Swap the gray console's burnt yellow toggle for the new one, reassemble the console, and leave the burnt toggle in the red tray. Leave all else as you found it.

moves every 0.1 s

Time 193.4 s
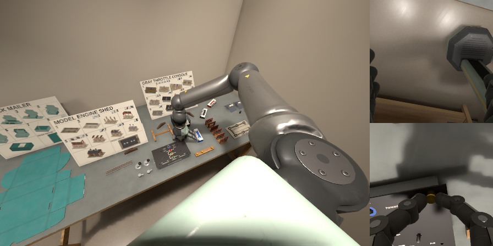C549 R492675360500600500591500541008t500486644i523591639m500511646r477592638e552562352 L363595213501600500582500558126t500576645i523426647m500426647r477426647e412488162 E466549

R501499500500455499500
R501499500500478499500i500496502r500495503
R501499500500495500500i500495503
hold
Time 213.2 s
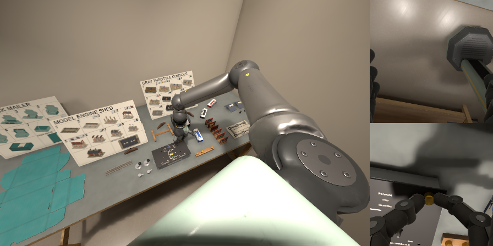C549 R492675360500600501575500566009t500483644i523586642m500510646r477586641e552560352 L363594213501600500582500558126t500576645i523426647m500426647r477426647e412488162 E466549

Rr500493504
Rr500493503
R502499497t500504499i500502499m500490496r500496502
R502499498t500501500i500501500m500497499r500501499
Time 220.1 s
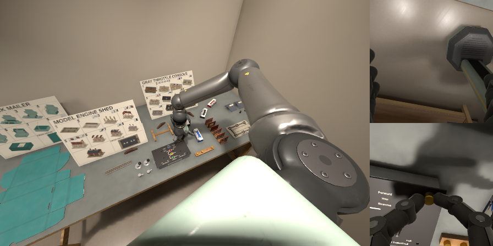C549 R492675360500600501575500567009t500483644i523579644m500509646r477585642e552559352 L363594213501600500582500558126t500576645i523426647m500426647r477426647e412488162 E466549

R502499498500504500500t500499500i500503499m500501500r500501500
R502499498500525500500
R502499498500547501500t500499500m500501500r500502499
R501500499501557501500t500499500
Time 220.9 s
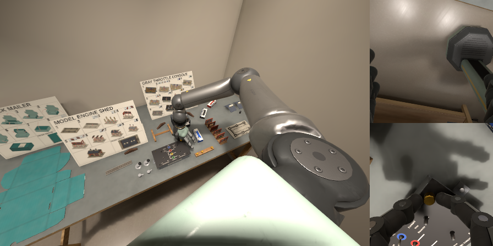C549 R492675360500600501586500449015t500480645i523587640m500513647r477589640e555567352 L363595213501600500582500558126t500576645i523426647m500426647r477426647e412488162 E466549

R500499499500554501500r500514489e501508499
R501499500500534500500t500505500m500499499
R500499500500508500500t500502499m500495498
R500499500500477500500t500505498i500499501m500488495r500498501
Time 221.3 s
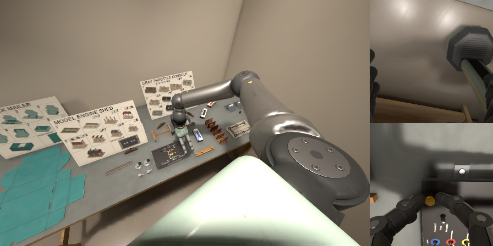C549 R492675360500600500550500414011t500483645i523602630m500512647r477603629e556569351 L363595213501600500582500558126t500576645i523426647m500426647r477426647e411488162 E466549

R501499499500453500500i500494505m500487495r500493506
R501499499500443500500i500492506m500489496
R501499500500441499500t500506498i500493506m500488495r500494505e492488502
R501499500500442499500t500508497i500494505m500487494r500494505
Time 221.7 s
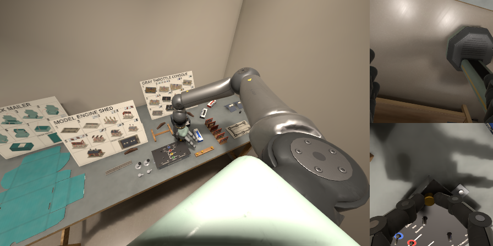C549 R492675360500600500597500476009t500483645i523595635m500510647r477597634e554565352 L363595213501600500582500558126t500576645i523426647m500426647r477426647e411488162 E466549

R501499499499442499500t500509496i500493505m500485493r500494505
R501499499499441499500t500510496i500494504m500484493r500493505
R502499499499446500500t500508497i500498501m500487494r500497502
R502499499500465500500t500502499i500503498m500495498r500501499
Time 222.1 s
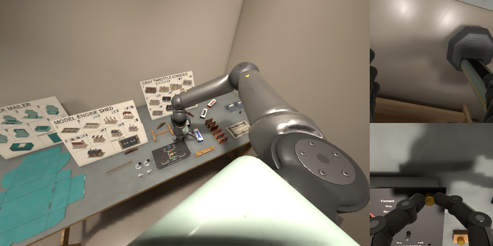C549 R492675360500600500582500558009t500484645i523589640m500510647r477590640e553561352 L363595213501600500582500558126t500576645i523426647m500426647r477426647e412488162 E466549

R502499499500491500500t500499500i500505497m500501500r500504497
R502499498500523500500t500499500r500504497e499501500
R502500498500547500500t500499500m500501500
R501500498501557501500t500499500m500501500
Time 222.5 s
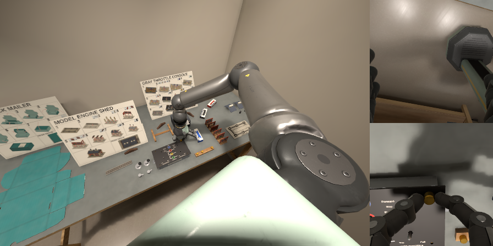C549 R493675360500600500593500536012t500482645i523594637m500512647r477593637e553562352 L363595213501600500582500558126t500576645i523426647m500426647r477426647e412488162 E466549

R501500499501559501500t500501500i500509493m500496499r500509492
R500499499501559501500t500506498i500507494m500489496r500506495
R500499499501555501500t500511496i500503498m500483492r500499501
R500499500500535500500t500512495i500496503m500482491r500494505
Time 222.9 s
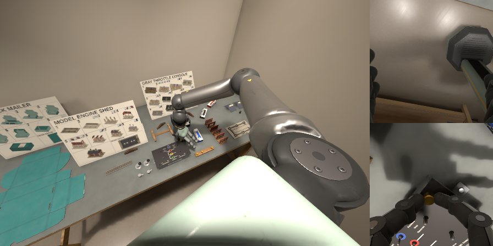C549 R492675360500600501588500452009t500483645i523598634m500510647r477599632e555567352 L363595213501600500582500558126t500576645i523426647m500426647r477426647e411488162 E466549

R500499500500516500500i500494504e498501500
R500499500501526501500t500511496i500494504r500493505
R500499500501542501500i500493504r500493504
R500499500500532500500i500493504r500493504
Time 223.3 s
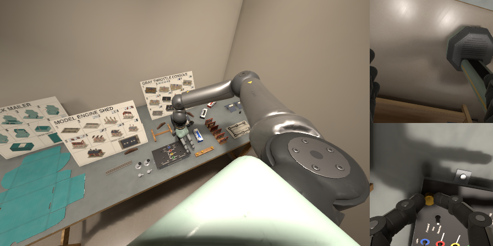C549 R492676360500600500558500418008t500484644i523591638m500510646r477590639e556570351 L363595213501600500582500558126t500576645i523426647m500426647r477426647e411488162 E466549

R500499500500507500500i500493504r500494504
R501499500500477500500i500493504r500493504e496492502
R501499501500453500500i500493504
R501499501500443500500i500494503m500482492r500497501
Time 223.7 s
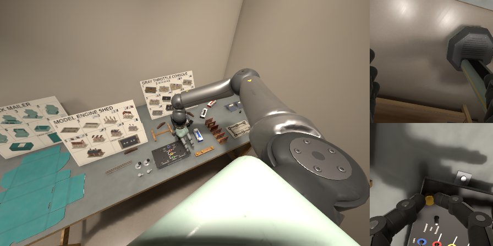C549 R492675360500600500577500436008t500484644i523583643m500510646r477582643e555567352 L363594213501600500582500558126t500576645i523426647m500426647r477426647e412488162 E466549

R501499500499441499500r500498501
R501499500499442499500i500497501r500498501
R501499500499442500500
R501499500500441500500e495488501
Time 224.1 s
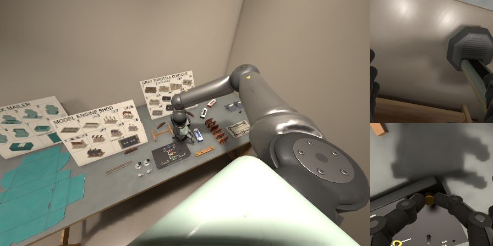C549 R492675360500600500598500520008t500484644i523578645m500510646r477580644e554563352 L363594213501600500582500558126t500576645i523426647m500426647r477426647e412488162 E466549

R502499500500445499500
R502498499500467499500
R501499499500488500500
hold
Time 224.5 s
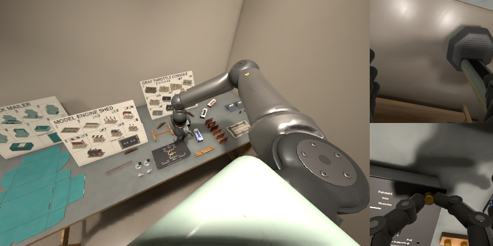C549 R493675360500600501575499566008t500484644i523578645m500509646r477580645e552560353 L363595213501600500582500558126t500576645i523426647m500426647r477426647e412488162 E466549

hold
hold
R502499499
R502495499
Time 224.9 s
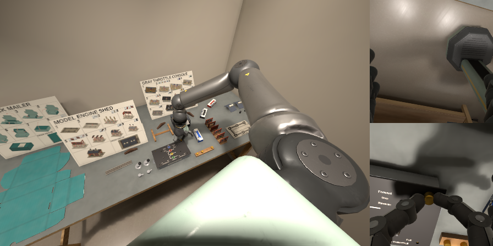C549 R493675360500600501575500566008t500484644i523578645m500509646r477580645e552560352 L363594213501600500582500558126t500576645i523426647m500426647r477426647e412488162 E466549

R503490498500502500500
R510483496500512500500
R519480494500523500500
R528486491500533501500
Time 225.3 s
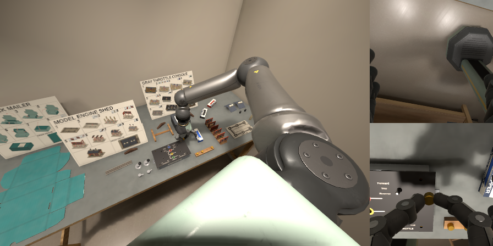C549 R497669359500600501585499552008t500484644i523578645m500509646r477580645e558558352 L363594213501600500582500558126t500576645i523426647m500426647r477426647e412488162 E466549

R534494489500541501500
R536499489500544500500e533502492
R536499489500545500500
R535499489500545501500
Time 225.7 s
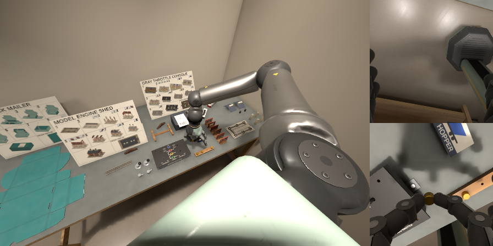C549 R513667354500600500598500481008t500484644i523578645m500509646r477580645e574559348 L363594213501600500582500558126t500576645i523426647m500426647r477426647e412488162 E466549

R536500488501545500500
R536500488501544500500
R535502488500544500500
R533511490500541500500e525503485
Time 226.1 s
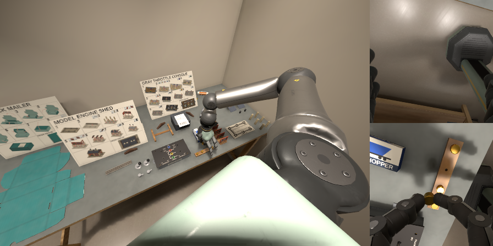C549 R529668349500600500565500424008t500484644i523578645m500509646r477580645e590561341 L363594213501600500582500558126t500576645i523426647m500426647r477426647e411488162 E466549

R527520491500534500500
R517524494500520500500
R508522497500509500500
R502513499
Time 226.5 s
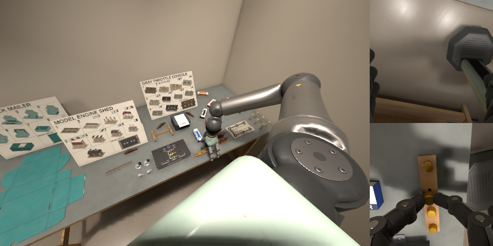C549 R535678348500600500542500409008t500484644i523578645m500509646r477580645e594564338 L363595213501600500582500558126t500576645i523426647m500426647r477426647e411488162 E466549

hold
hold
hold
hold
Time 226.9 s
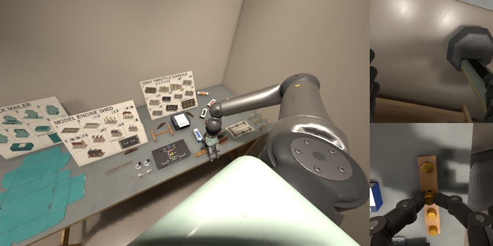C549 R535679348500600500542500409008t500484644i523578645m500509646r477580645e594564338 L363595213501600500582500558126t500576645i523426647m500426647r477426647e411488162 E466549

hold
R499499499
hold
hold
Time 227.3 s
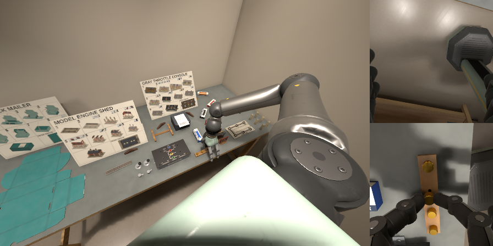C549 R535679347500600500543500409008t500484644i523578645m500509646r477580645e594564338 L363595213501600500582500558126t500576645i523426647m500426647r477426647e411488162 E466549

hold
R501501499
R501504499
R501505498
R501503499
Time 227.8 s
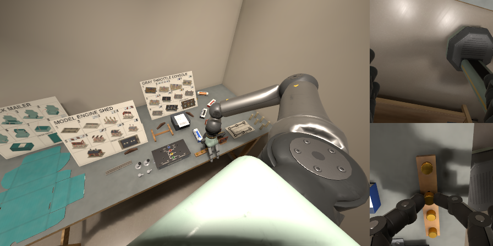C549 R535680347500600500543500409008t500484644i523578645m500509646r477580645e593565338 L363595213501600500582500558126t500576645i523426647m500426647r477426647e411488162 E466549

R500501500
R500500499
hold
hold
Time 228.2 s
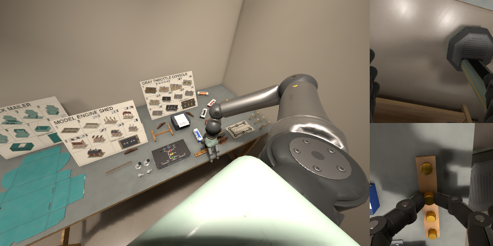C549 R535681347500600500543500410008t500484644i523578645m500509646r477580645e593565338 L363595213501600500582500558126t500576645i523426647m500426647r477426647e411488162 E466549

R501502499
R501505500t500508497m500487494r500499500
Rt500503499m500495498
R500501499t500499500m500501500r500501500
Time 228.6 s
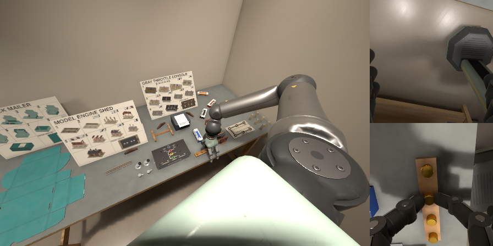C549 R535682347500600500542500409009t500483644i523578645m500510647r477578645e593566338 L363595213501600500582500558126t500576645i523426647m500426647r477426647e411488162 E466549

Rr500501500
Rt500499500
Rt500499500m500500499
Rt500497500m500502500
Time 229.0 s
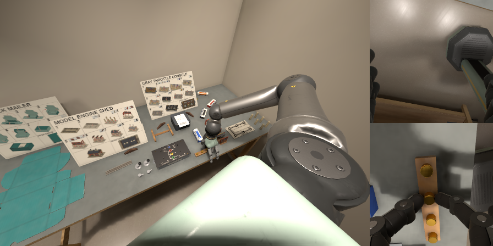C549 R535682347500600500543500409013t500482645i523578645m500512647r477580645e593566339 L363595213501600500582500558126t500576645i523426647m500426647r477426647e411488162 E466549

Rt500497500m500503500
Rm500502500
Rt500499500i500512494m500504500r500511494
Ri500517491r500513492
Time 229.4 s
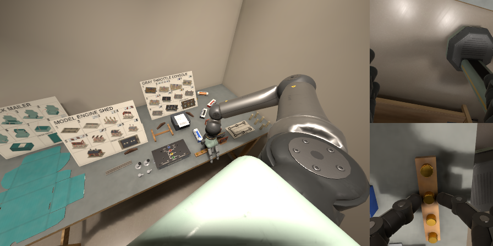C549 R535682347500600500543500409018t500479645i523583643m500515647r477585642e593566339 L363595213501600500582500558126t500576645i523426647m500426647r477426647e411488162 E466549

Rt500501500i500518489m500503500r500513492
Rt500502500i500512491r500509493
Ri500508493r500510492
Ri500509492r500509493
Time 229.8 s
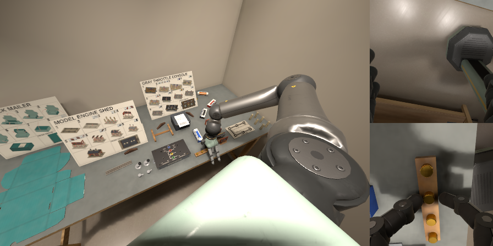C549 R535682347500600500543500409019t500480645i523595636m500517647r477596635e593566339 L363595213501600500582500558126t500576645i523426647m500426647r477426647e411488162 E466549

R501497499
R500486499
R496474499t500498500i500504496m500502500r500501499
R485468498500501500500t500495500i500504496m500506500
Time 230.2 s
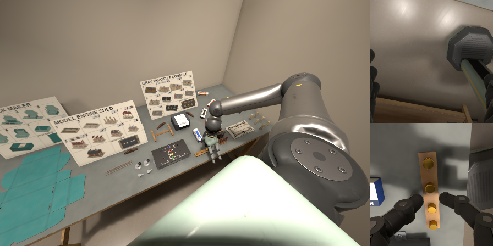C549 R534676347500600500543500410019t500481645i523600632m500517647r477602630e594564337 L363595213501600500582500558126t500576645i523426647m500426647r477426647e411488162 E466549

R473470496t500491500m500509500
R460481495t500489500i500504496m500511500e466493521
R451493494500500500500t500488500m500512500e454497525
R449498494t500487500m500512500e450500523
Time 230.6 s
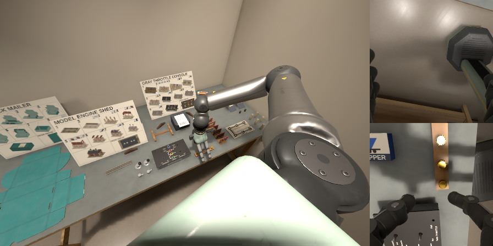C549 R515668345500600500542500409043t500469645i523599632m500530647r477602629e582561345 L363595213501600499582500558126t500576645i523426647m500426647r477426647e411488162 E466549

R449499493t500487500m500512500e449503519
R449498493t500487500m500512500e449501516
R450498492t500487500m500512500
R450498493t500487500m500512500
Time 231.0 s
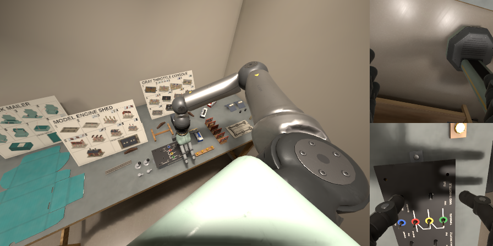C549 R496667342501600500542500409067t500457645i523599632m500542647r477603629e559561352 L363594213501600500582500558126t500576645i523426647m500426647r477426647e412487162 E466549

R452499493t500487500i500504496m500512500
R460499494501500501500t500487500m500512500
R472499496t500487500m500512500
R486499497t500486500m500512500
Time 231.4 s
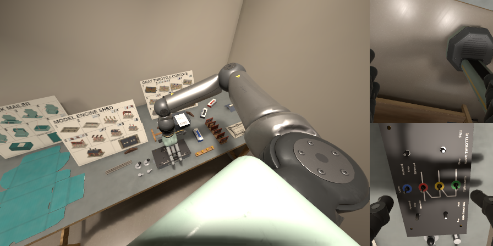C549 R478666340500600500542500409099t500441645i523599633m500558647r477603629e542563353 L363594213501600500582500558126t500576645i523426647m500426647r477426647e413487162 E466549

Rt500487500i500504496m500512500
R502499500t500488500m500512499
Rm500511499
Rt500494500
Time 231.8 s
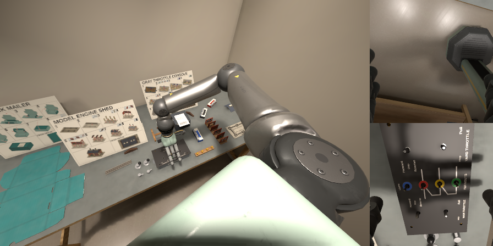C549 R477666340500600500542500409126t500429645i523598633m500572646r477603629e541563353 L363594213501600500582500558126t500576645i523426647m500426647r477426647e412488162 E466549

Rt500495500i500504496m500503500
R501500500
R502500501
hold
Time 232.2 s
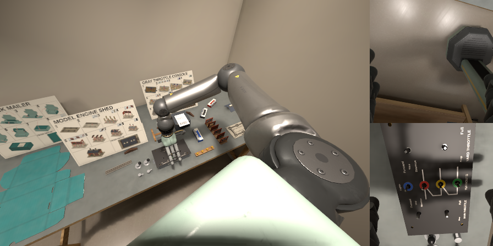C549 R477667340500600500542500409126t500424645i523598633m500574647r477603629e541563353 L363594213501600500582500558126t500576645i523426647m500426647r477426647e412488162 E466549

Ri500504496
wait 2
Ri500503498r500499501
Ri500497503r500492506
Ri500486509r500482513
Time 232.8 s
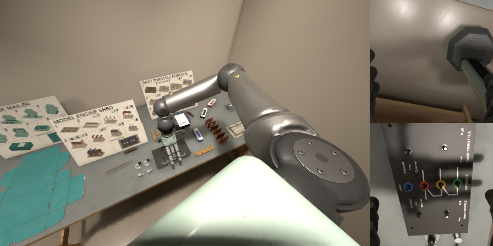C549 R477667340500600500542500409126t500424645i523599633m500574647r477601631e541563353 L363594213501600500582500558126t500576645i523426647m500426647r477426647e412488162 E466549

Ri500479513r500476515
Ri500479511r500478512
hold
hold
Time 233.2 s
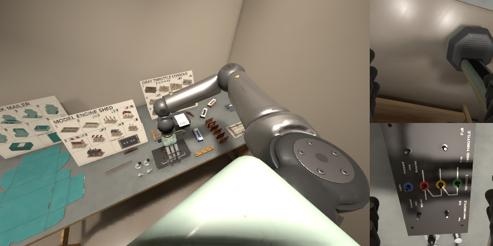C549 R477667340500600500542500409126t500424645i523578645m500574647r477578645e541563353 L363594213501600500582500558126t500576645i523426647m500426647r477426647e412488162 E466549

hold
hold
R502507498500499500500
R502515497
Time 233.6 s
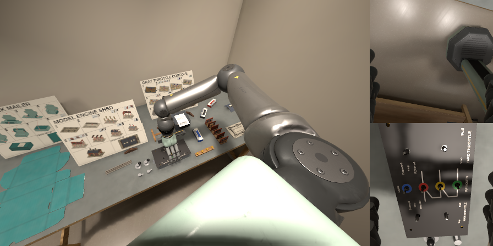C549 R478669340500600500543500410126t500424645i523574647m500574647r477574646e541564353 L363594213501600500582500558126t500576645i523426647m500426647r477426647e412487162 E466549

R502518497
R502517498
R502515499
R501512500e496503499
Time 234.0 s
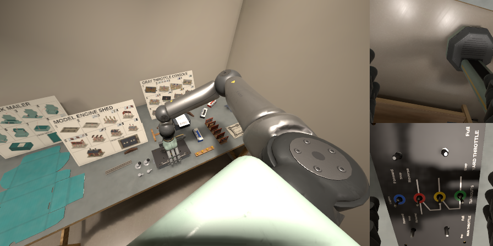C549 R478676339500600500543500409126t500424645i523574647m500574647r477574646e540568352 L363594213501600500582500558126t500576645i523426647m500426647r477426647e412488162 E466549

R501507499e496501499
hold
hold
R501499500t500502500i500498500m500498500r500498500
Rt500505500i500495500m500495500r500495500
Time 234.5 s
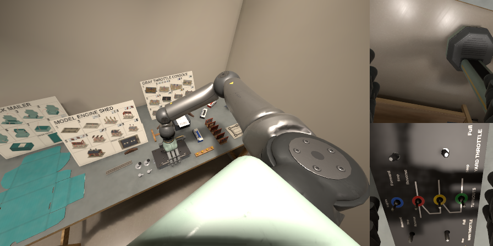C549 R478678339500600500543500410126t500425645i523574647m500573647r477574647e539569352 L363595213501600500582500558126t500576645i523426647m500426647r477426647e412488162 E466549

Ri500495500m500495500r500495500
Rt500503499i500495500m500496500r500495500
Rt500503499i500496500m500496500r500495500
Rt500498500i500496500m500496500r500495500
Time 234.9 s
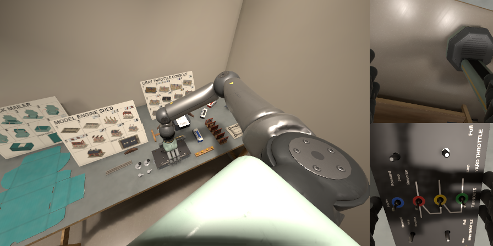C549 R478678339500600500543500410120t500429645i523567647m500567647r477567647e539569352 L363595213501600500582500558126t500576645i523426647m500426647r477426647e412488162 E466549

Ri500496500m500496500r500496500
Ri500496500m500496500r500501500
Ri500496500m500496500r500501500
Rt500504501i500499500m500499500r500499500
Rt500511503i500496501m500496501r500494501
Rt500518504i500492502m500492502r500490502
Rt500519504i500489502m500489502r500489502
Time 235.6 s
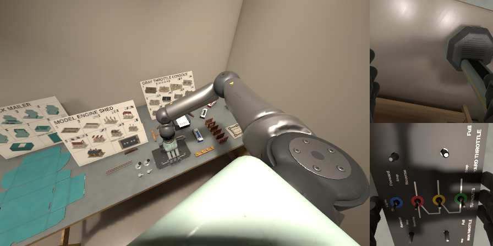C549 R478679339500600500543500409117t500429646i523564647m500564647r477564647e539570352 L363595213501600500582500558126t500576645i523426647m500426647r477426647e412488162 E466549

Rt500519503i500488502m500488502r500488502
hold
Ri500488502
hold
R501499500
R501495500
R501491500
R501486500
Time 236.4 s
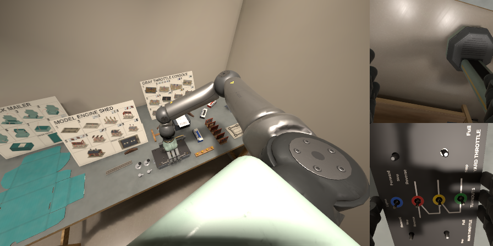C549 R478677339500600501543500409115t500430645i523563647m500563647r477563647e540569352 L363595213501600500582500558126t500576645i523426647m500426647r477426647e412488162 E466549

R501482499
R501481499
R500482499
R500489499
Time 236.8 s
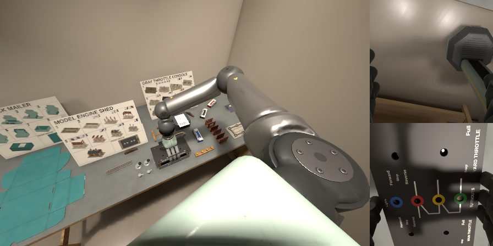C549 R478670339500600500543500410115t500430645i523563647m500563647r477563647e541565352 L363595213501600500582500558126t500576645i523426647m500426647r477426647e412488162 E466549

R501496499
hold
R501499500
R504499501
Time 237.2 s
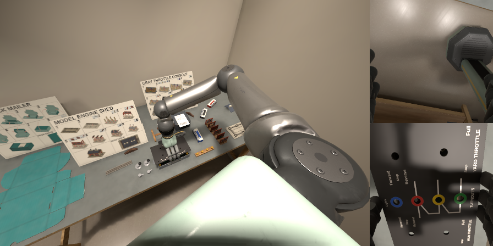C549 R478668339500600500543500410115t500430645i523563647m500563647r477563647e541564352 L363595213501600500582500558126t500576645i523426647m500426647r477426647e412488162 E466549

R515495506
R528492512499500500500
R540489517
R548488520
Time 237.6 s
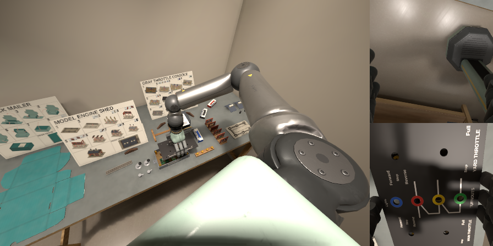C549 R491665345500600500543500410115t500430645i523563647m500563647r477563647e553562352 L363595213501600500582500558126t500576645i523426647m500426647r477426647e412488162 E466549

R550491521e547489493
R551493522
R551496521
R551498520
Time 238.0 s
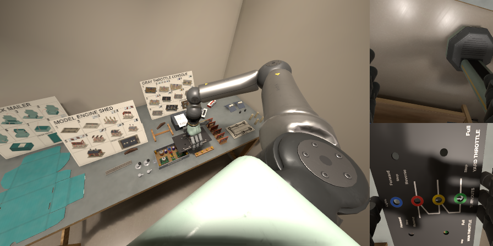C549 R509663354500600500543500410115t500430645i523563647m500563647r477563647e575559348 L363595213501600500582500558126t500576645i523426647m500426647r477426647e411488162 E466549

R551499521500500499500
R551499521
R551499520
R551499520
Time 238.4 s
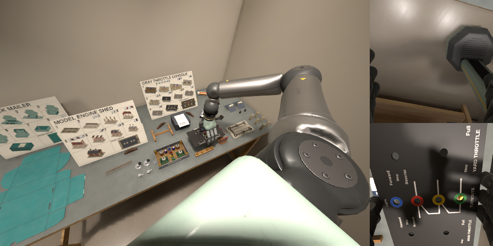C549 R534663365500600500543500410115t500430645i523563647m500563647r477563647e592559339 L363595213501600500582500558126t500576645i523426647m500426647r477426647e411488162 E466549

R550499520
R551499520500499499500
R551499519
R551499520
